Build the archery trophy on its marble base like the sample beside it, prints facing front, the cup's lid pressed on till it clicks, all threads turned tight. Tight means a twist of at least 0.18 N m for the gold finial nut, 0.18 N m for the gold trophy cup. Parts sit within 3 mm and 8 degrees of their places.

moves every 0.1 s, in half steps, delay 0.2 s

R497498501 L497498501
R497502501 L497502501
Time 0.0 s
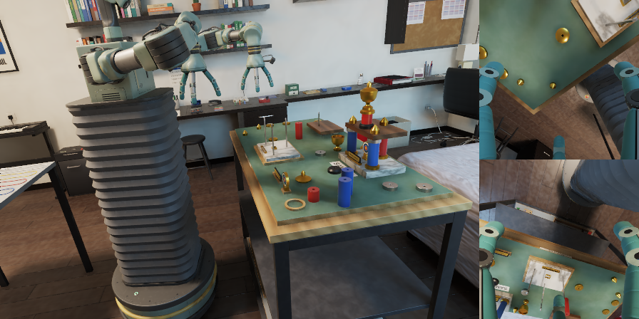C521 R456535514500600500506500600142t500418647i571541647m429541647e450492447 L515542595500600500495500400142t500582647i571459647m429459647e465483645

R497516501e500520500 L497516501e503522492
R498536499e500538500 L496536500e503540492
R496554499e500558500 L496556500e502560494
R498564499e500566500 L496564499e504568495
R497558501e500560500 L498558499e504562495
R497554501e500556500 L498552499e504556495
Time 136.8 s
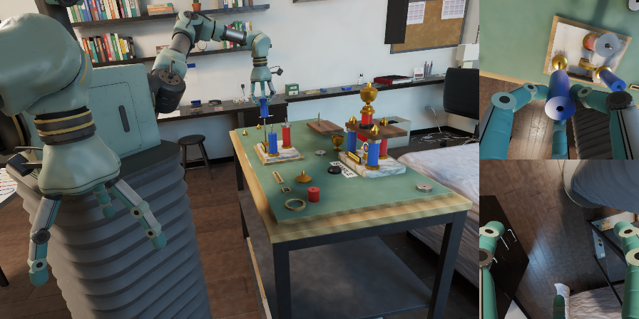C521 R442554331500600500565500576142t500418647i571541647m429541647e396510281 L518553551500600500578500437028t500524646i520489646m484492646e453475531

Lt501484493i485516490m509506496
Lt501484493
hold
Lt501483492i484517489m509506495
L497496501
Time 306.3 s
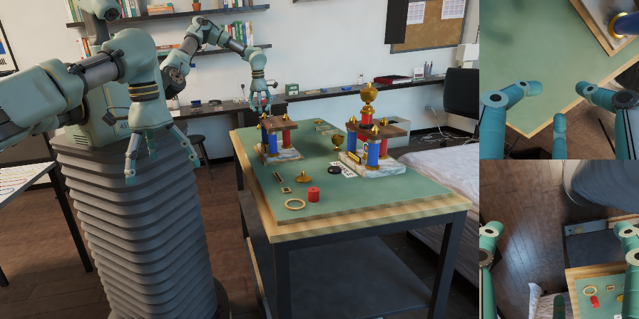C521 R445554397500600500555500583142t500418647i571541647m429541647e405510341 L517571596500600499501499400049t500532647i528484647m471484646e457477593

L494554632502426501500
L495554630502426501500
L496548622503432499500
L496542609501438498500
L495534588501450498500
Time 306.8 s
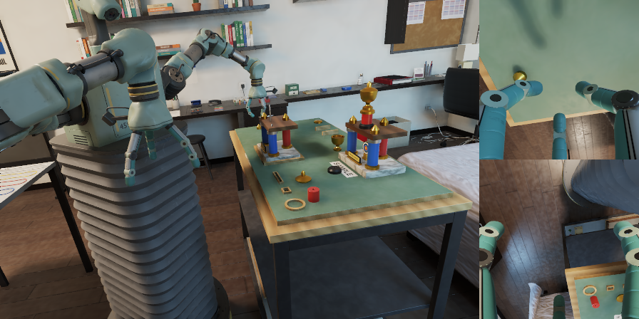C521 R446554397500600500555500583142t500418647i571541647m429541647e405510341 L517584624500600499553500415049t500532647i528484647m471484646e463492597

L497524565503462499500
L496514539503478499500
L498504518
hold
hold
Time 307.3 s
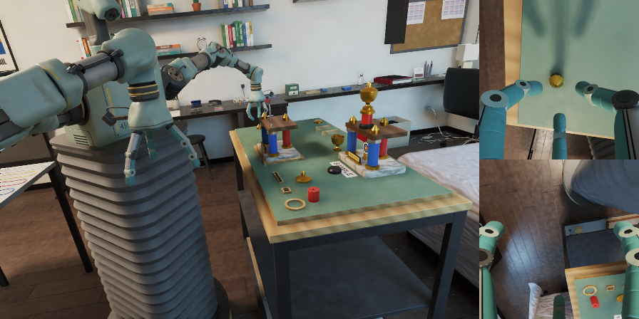C521 R446554397500600500555500583142t500418647i571541647m429541647e405510341 L517590640500600500576500435049t500532647i528484647m471484646e468502597

hold
L496512499t500494500i496502500m504501501
L496528499
L497546497499498502500t500494499i496502500m504502500
L499550497t500494500i496502500m505503500
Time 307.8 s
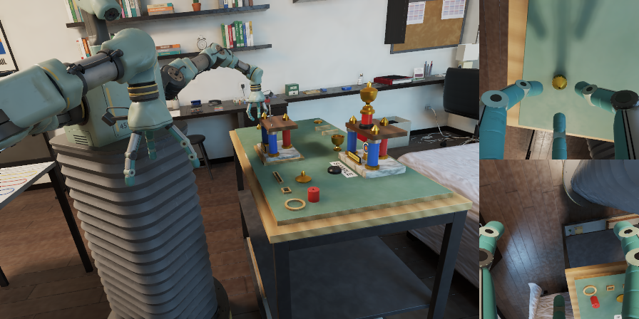C521 R445554397500600500555500583142t500418647i571541647m429541647e405510341 L517592640501600500576500435043t500528647i526485647m474485647e468503597

L499548497t500494500i496502500m505503500
L498538499i496502500
L496528500t500495500i496502500m505503500
L496516500t500495500i496503500m505503500
L496508499t500495500i496503500m505503500
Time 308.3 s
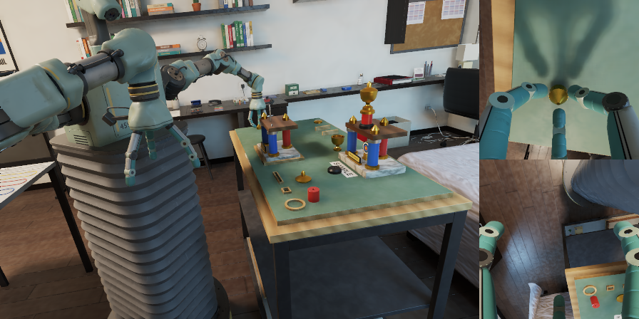C521 R446554397500600500555500583142t500418647i571541647m429541647e405510341 L517602640499600500577500436030t500521647i521488647m479488647e471510597

Lt500494500i496503500m505503500
Lt500499500i498501500m501501500
Lt500495497i494503497m507504496
Lt500491495i488507494m512507493
Lt500487493i484509491m516510490
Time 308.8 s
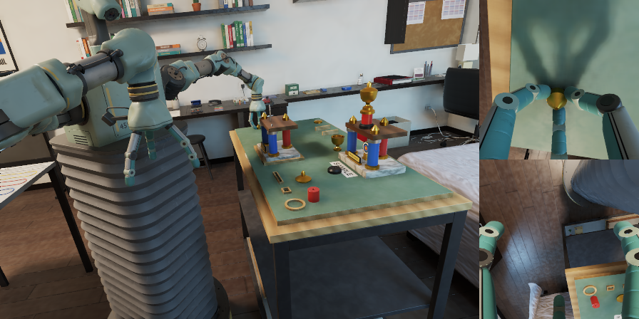C521 R445554397500600500555500583142t500418647i571541647m429541647e405510341 L517603640500600500577500436022t500517647i518490647m483490647e472511597

Lm515509492
Lt500489495
hold
hold
hold
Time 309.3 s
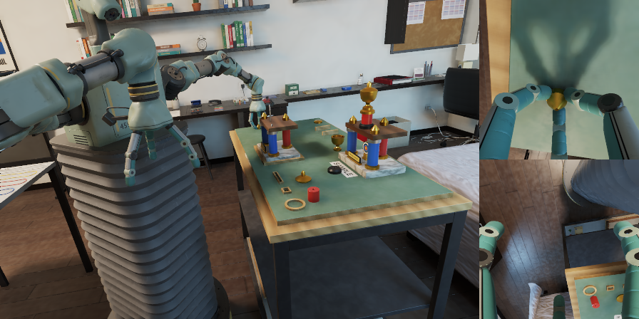C521 R445554397500600500555500583142t500418647i571541647m429541647e405510341 L517603640500600500577500436020t500515646i517490646m484491646e472511597

L497472497
L498448489500496500500
L498426459501482498500
L500418423501468498500
L503418393501456498500
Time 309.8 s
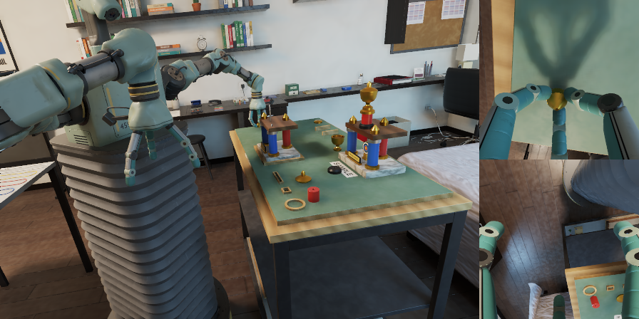C521 R446554397500600500555500583142t500418647i571541647m429541647e405510341 L517599639500600500578500437020t500515646i517491646m484491646e471508597

L504420378500450500500e473398480
L505426372500446500500
L503428371498444499500
L503428371498444499500
L502428373498444499500
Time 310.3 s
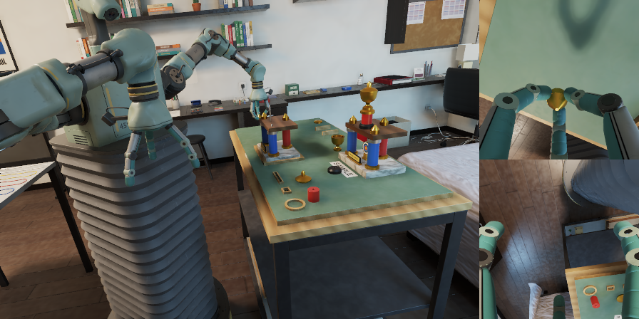C521 R445554397500600500555500583142t500418647i571541647m429541647e405510341 L518582614500600501595500469020t500515646i517491646m484491646e463483593

L502428373498444499500
L502428373498444499500
L503428371498444499500
L503428371498444499500
L503428371498444499500
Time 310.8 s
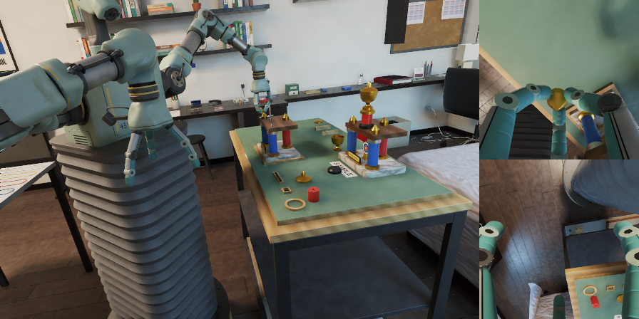C521 R445554397500600500555500583142t500418647i571541647m429541647e405510341 L519567587500600501600500508020t500515646i517491646m484491646e463465582

L502428373498444499500e505442436
L502428373497444501500e498458452
L502428373497444501500i485507493m515507493e496474471
L503432371497444501500e502486484
L502438368500442500500e511494487
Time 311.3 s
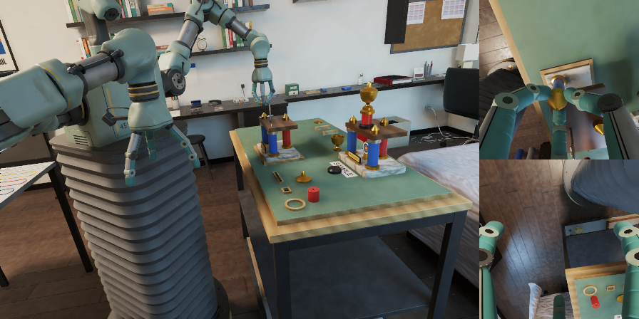C521 R445554397500600500555500583142t500418647i571541647m429541647e406510342 L520553560500600500588500547020t500515646i517490646m484491646e463453569

L503456365500440500500e529506490
L502478360500440500500i485508492m516508492e550518486
L503510365498442499500e571534488
L503540375498446499500e585538478
L502568403498456499500e588538470
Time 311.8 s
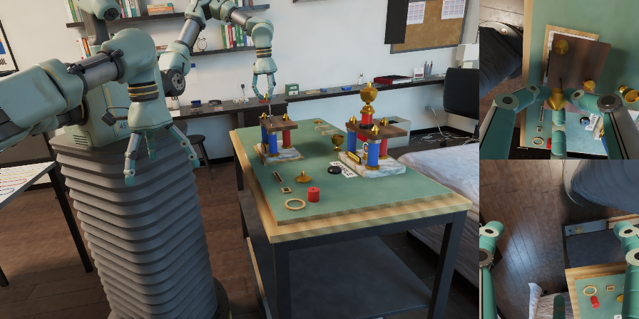C521 R445554397500600500555500583142t500418647i571541647m429541647e406510342 L521545532500600501562499579020t500515646i517490646m484490646e469454566

L500582430498466499500
L498580459
L497564480496490499500
L496538492
hold
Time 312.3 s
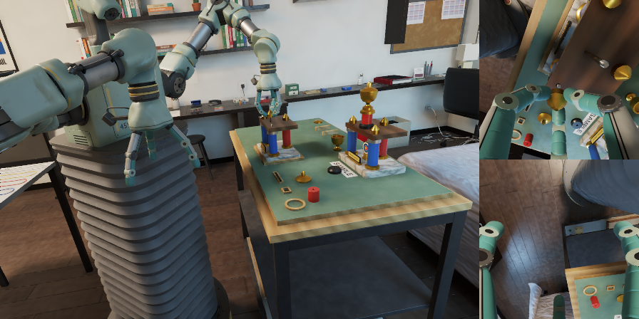C521 R446554397500600500555500583142t500418647i571541647m429541647e406510342 L522561517500600501543499591020t500515646i517490646m484490646e483461560

hold
L497498501
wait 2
L498498499
L499500502
L499504502
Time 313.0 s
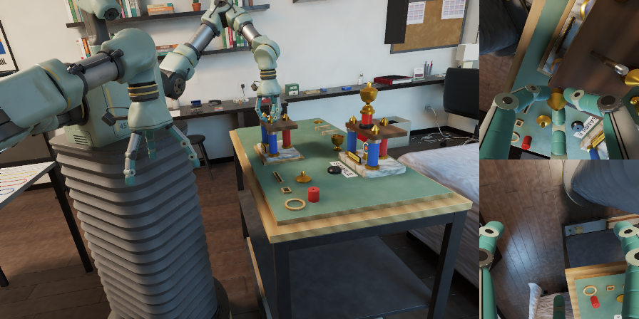C521 R445554397500600500555500583142t500418647i571541647m429541647e406510342 L522563517500600500542500591020t500515646i517490646m484490646e485462561

L501504503
L499506502
L499506502
L497508501
L497508501
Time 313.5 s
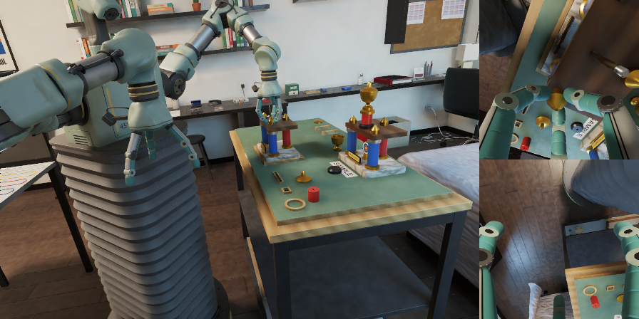C521 R445554397500600500555500583142t500418647i571541647m429541647e406510342 L522565518500600500542500591020t500515646i517490646m484490646e486463561

L496508499
L496508499
L496506499
hold
L496496500
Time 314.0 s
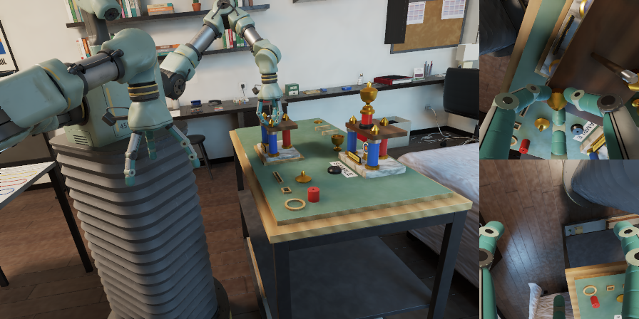C521 R446554397500600500555500583142t500418647i571541647m429541647e406510342 L523567518500600500542500591020t500515646i517490646m484491646e487464560

hold
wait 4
L496498499502510501500t500487494i481509490m520510489
L496498499502544501500t500485492i479511488m522511487
L498498499502578501500
L499498497500604500500
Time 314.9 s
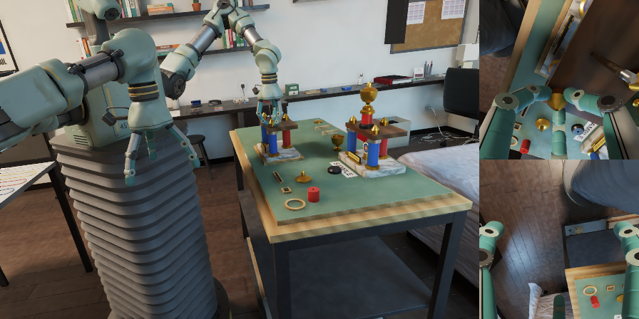C521 R445554397500600500555500583142t500418647i571541647m429541647e406510342 L523567518500600500548500588020t500515646i517490646m484491646e487464560

L499498497500612500500
L497498497500614500500
L497498497500614500500
L497498497500614500500
L497500497500614500500
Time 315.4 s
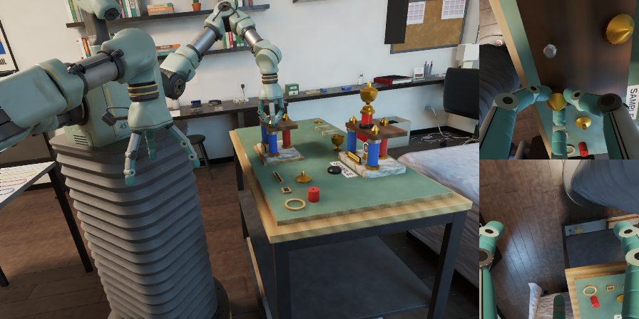C521 R445554397500600500555500583142t500418647i571541647m429541647e406510342 L523567517500600500596500529019t500515646i517490646m484491646e488467563

L497500497500616500500
L495498496500616500500
L495498496500616500500
L494498498500614500500
L494498498500614500500
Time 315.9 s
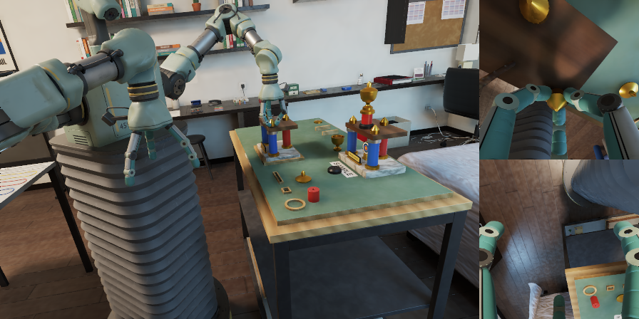C521 R445554397500600500555500583142t500418647i571541647m429541647e406510342 L523567517500600500586500449019t500515646i517490646m484491646e488469564

L494498498500614500500
L494498498500614500500
L494498498500614500500
L494498498500614500500
L494498500500614500500
